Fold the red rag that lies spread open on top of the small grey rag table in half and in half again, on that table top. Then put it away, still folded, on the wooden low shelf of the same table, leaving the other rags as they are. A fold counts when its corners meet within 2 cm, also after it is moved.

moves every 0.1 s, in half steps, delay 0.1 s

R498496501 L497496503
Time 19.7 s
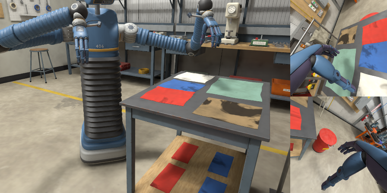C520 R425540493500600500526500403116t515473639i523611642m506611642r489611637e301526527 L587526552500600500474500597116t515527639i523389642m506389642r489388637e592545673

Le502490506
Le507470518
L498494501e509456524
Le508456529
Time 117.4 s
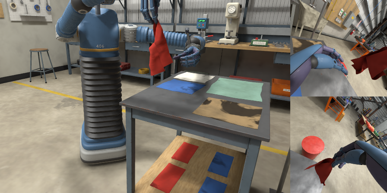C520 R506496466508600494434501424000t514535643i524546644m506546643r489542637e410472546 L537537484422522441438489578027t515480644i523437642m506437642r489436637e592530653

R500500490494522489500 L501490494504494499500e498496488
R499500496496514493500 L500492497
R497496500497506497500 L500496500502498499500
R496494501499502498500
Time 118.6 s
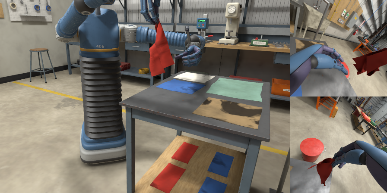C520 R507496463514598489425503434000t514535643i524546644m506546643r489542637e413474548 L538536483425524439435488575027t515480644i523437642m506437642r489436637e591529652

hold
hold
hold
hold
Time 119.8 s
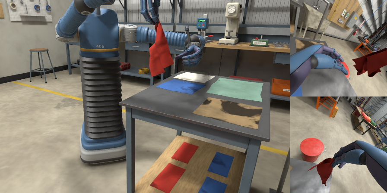C520 R507496463514598489425503434000t514535643i524546644m506546643r489542637e413474548 L538536483425524439435488575027t515480644i523437642m506437642r489436637e591529652

hold
hold
hold
hold
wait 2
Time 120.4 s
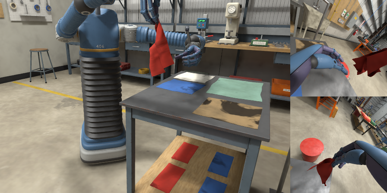C520 R507496463514598489425503434000t514535643i524546644m506546643r489542637e413474548 L538536483425524439435488575027t515480644i523437642m506437642r489436637e591529652

L494494489497504497500t500499500r500501500
L491490474493506495500t500498500r500502500
L485486453490510490500t500494500i500503499m500501499
L482486437487514487500t500499500i500502500m500502500
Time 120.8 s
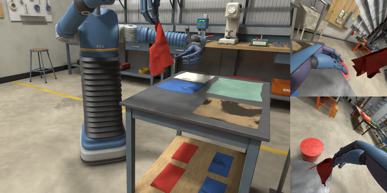C520 R507496463514598489425503435000t514535643i524546644m506546643r489542637e413474548 L537535477423525441438493578025t515477644i523438642m506437642r489438637e590529646

L479482430486518486500t500497500m500501500
L480482431486516486500t500502500m500501501
L476488445488512489500t500502500
L473498460494506492500
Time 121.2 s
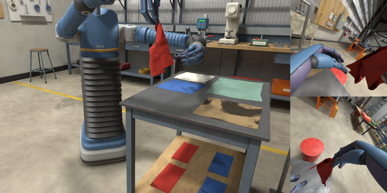C520 R507496463514598489425503434000t514535643i524546644m506546643r489542637e414474548 L533533464419527448447505585022t515476644i523439642m506438642r489438637e586530634

L470500473496502495500e481514461
R495496504 L468502480e485506469
L466504484e486506473
L467506485e487506475
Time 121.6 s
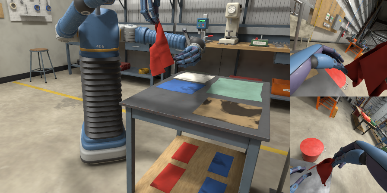C520 R507496463514598489425503435000t514535643i524546644m506546643r489542637e413474548 L528534458419528449449509586024t515478644i523439642m506439642r489438637e582532626

L476502489e489508480
L481500492e490508482
Le493508488
L491496502
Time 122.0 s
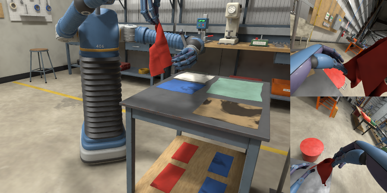C520 R507496463514598489425503434000t514535643i524546644m506546643r489542637e414474548 L524536455419528449449509585024t515478644i523439642m506439642r489438637e581531623

hold
Lt500498500i500501500m500502500r500502500
Lt500495500i500504500m500505500r500505500
Li500504500m500505500r500505500
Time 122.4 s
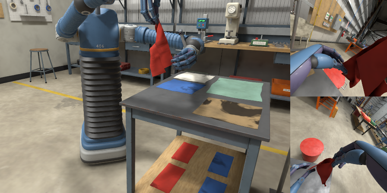C520 R507496463514598489425503434000t514535643i524546644m506546643r489542637e414474548 L523536456419528449449509585022t515477644i523440642m506440642r489439637e581531623

Lt500495500i500505500m500505500r500505500
Lt500496500i500505500m500505500r500505500
Lt500496499i500505500m500505500r500505500
Lt500496499i500505500m500505500r500505500
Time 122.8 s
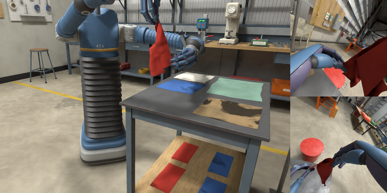C520 R507496463514598489425503434000t514535643i524546644m506546643r489542637e414474548 L523536456419528449449509585008t515470644i523447642m506448642r489447638e581531623

Lt500496499i500505500m500505500r500505500
Lt500495499i500505500m500505500r500505500
Lt500495499i500505500m500506500r500505500
Lt500495500i500506500m500506500r500505500
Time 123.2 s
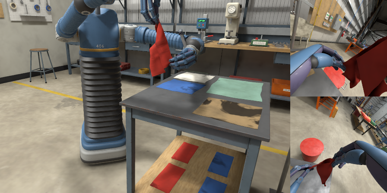C520 R507496463514598489425503434000t514535643i524546644m506546643r489542637e414474548 L523536456419528449449509585000t515465644i524451643m506453643r489453638e581531623

Lt499500500i499507499m500506499r500505500
Lt500497500i499504498m500503498
Lt500491499i498504497m500503497
Lt501488499i498505497
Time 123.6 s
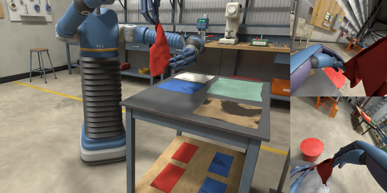C520 R507496463514598489425503434000t514535643i524546644m506546643r489542637e414474548 L523536456419528449449509585000t515466644i524453643m506454643r489458638e581531623

hold
hold
hold
hold
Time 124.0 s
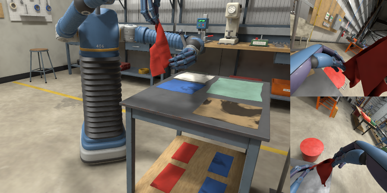C520 R507496463514598489425503434000t514535643i524546644m506546643r489542637e414474548 L523536456419528449449509585000t515466644i524452643m506454643r489458638e581531623

L494494505
hold
hold
hold
hold
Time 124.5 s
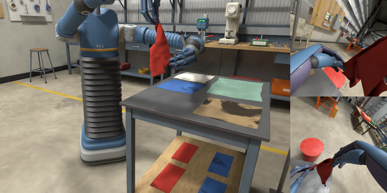C520 R507496463514598489425503434000t514535643i524546644m506546643r489542637e414474548 L523536456419528449449509585000t515466644i524452643m506454643r489458638e581530623

hold
hold
R493498504500498500500 L500492503502502496500
R493500504500494500500 L506488501505506491500
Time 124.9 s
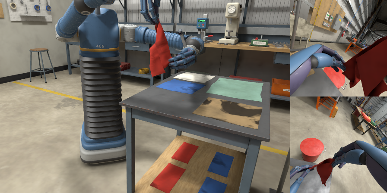C520 R507496463514598489425503434000t514535643i524546644m506546643r489542637e414474548 L523536456419528449449509586000t515466644i524452643m506454643r489458638e581530623

R490504503502488499500 L512482498512512483500
R487508503503484500500 L516478497516516479500
R484508503503480500500 L520472496518518475500
R487508503504480499500 L522474495518518472500
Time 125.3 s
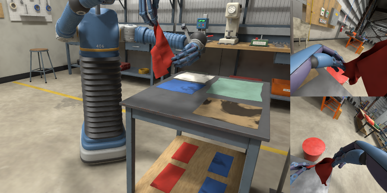C520 R505499463515599492433504426000t514535643i524546644m506546643r489542637e406474543 L528533456419545462460506591000t515466644i524452643m506454643r489458638e578529618

R487508503504480499500 L523472497518518472500
R488508504504480499500 L523474497520518471500e474458452
R487508503503480500500 L522476495520520471500e468454448
R487510503503478500500 L519474495517520470500
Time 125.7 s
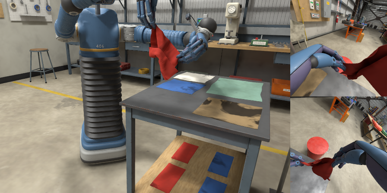C520 R504501464516599496443506418000t514535643i524546644m506546643r489542637e400475539 L533530455426563478472500596000t515466644i524453643m506454643r489458638e575523612

R487512503504478502500 L515476496512522470500
R490514503504480502500 L510474497509522470500
R490514503504480502500 L507476499506522469500
R490514503504480505500 L507476499506524469500
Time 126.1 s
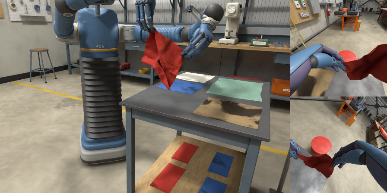C520 R502504464514599501456507411000t514535643i524546644m506546643r489542637e394477536 L537527455438579495487497599000t515466644i524453643m506454643r489458638e569514603

R490514503504478505500 L504478499506524469500
R490516500504478502500 L504478499506524469500
R488516502504480502500 L506478501505524468500
R490516503504480505500 L503478500503524469500
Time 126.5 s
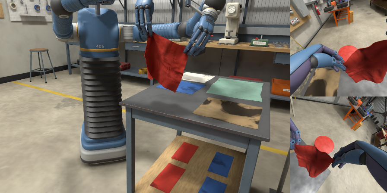C520 R500508464511599506470509405000t514535643i524546644m506546643r489542637e389479533 L540524455458590508504494600000t515466644i524453643m506454643r489458638e562507595

R491516502504478505500 L503478500502524470500e460468463
R493516504504478505500 L503482503502526470500e462466466
R493516504504476505500 L498480504499526470500e469474471
R491520502504476505500 L497484505497526471500
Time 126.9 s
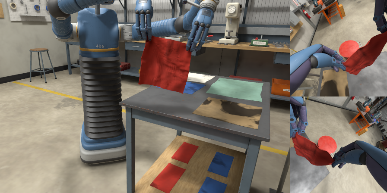C520 R499513465506599510485511402000t514535643i524546644m506546643r489542637e386481531 L542521456480597515521490597000t515466644i524453643m506454643r489458638e556499590

R494516499503476503500 L498480504497526474500
R494516502503478503500 L497482505495524475500
R494514502503484503500 L497488505498518481500
R497506503503490500500 L497490505498512488500
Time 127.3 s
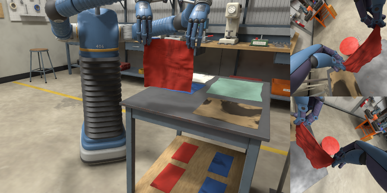C520 R498518465500599513503513401000t514535643i524546644m506546643r489542637e383485529 L543518456502599513537487592000t515466644i524453643m506454643r489458638e553495588

R497500503 L497492503499506493500
R496498501500498500500
R497496503
hold
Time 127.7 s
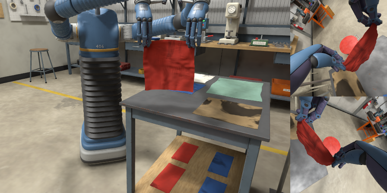C520 R498518465500599514505514401000t514535643i524546644m506546643r489542637e383485529 L543518456506599513539486591000t515466644i524453643m506454643r489458638e553494588

hold
hold
hold
R497494500 L498496501
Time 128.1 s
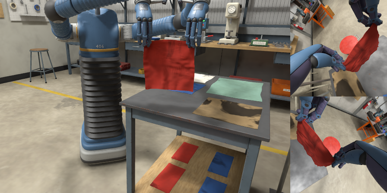C520 R498518465500599514505514401000t514535643i524546644m506546643r489542637e383485529 L543518456506599513539486591000t515466644i524453643m506454643r489458638e553494588

hold
hold
hold
hold
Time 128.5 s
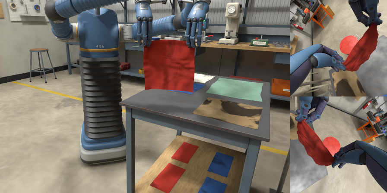C520 R498518464500599514505514401000t514535643i524546644m506546643r489542637e383485529 L544518456506599513539486591000t515466644i524453643m506454643r489458638e553494588

R497496503
hold
hold
hold
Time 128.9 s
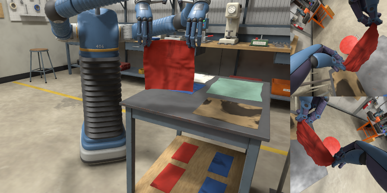C520 R498518464500599514505514401000t514535643i524546644m506546643r489542637e383485529 L544518456506599513539486591000t515466644i524453643m506454643r489458638e553494588

hold
hold
hold
hold
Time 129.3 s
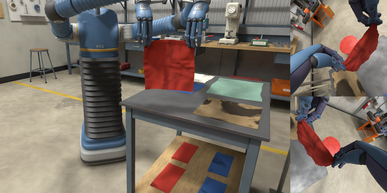C520 R498518464500599514505514401000t514535643i524546644m506546643r489542637e383485529 L544518456506599513539486591000t515466644i524453643m506454643r489458638e553494588

hold
hold
hold
hold
